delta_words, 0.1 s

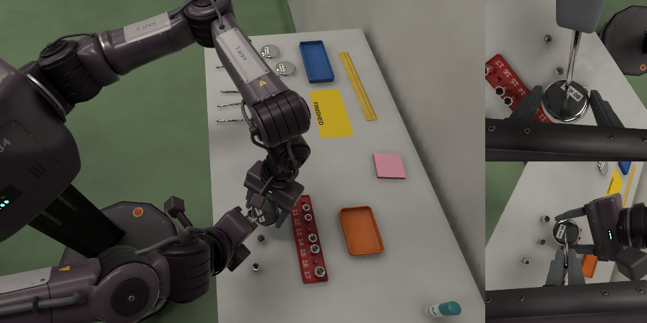R -1 576 194, 38 76 52, 61 -63 48, 5. L 45 665 257, -14 97 -21, -82 1 58, 69. Camera 1623, -1 86 51, 100 1 0

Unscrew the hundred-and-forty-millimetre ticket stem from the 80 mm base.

R left 1 up 1 tipnear 7 ccw 16 tipright 11 close 5 L right 0 tipaway 0 close 10
